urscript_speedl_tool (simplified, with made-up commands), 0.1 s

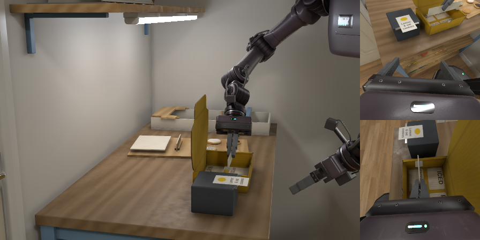R 155 422 1324, -15 74 -65, -98 0 22, 2. L 313 410 1048, -57 65 50, 67 2 74, 110. Base. Camera 509, 0 23 97, 100 0 0

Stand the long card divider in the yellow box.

right: speedl(in_tool([-0.018, 0.013, 0.020, 0.00, 0.00, 0.00]), a=5)
right: rq_move(255)
left: speedl(in_tool([0.000, 0.000, 0.000, 0.00, 0.00, 0.00]), a=5)
left: rq_move(0)
set_base([0.000, 0.000, 0.00])
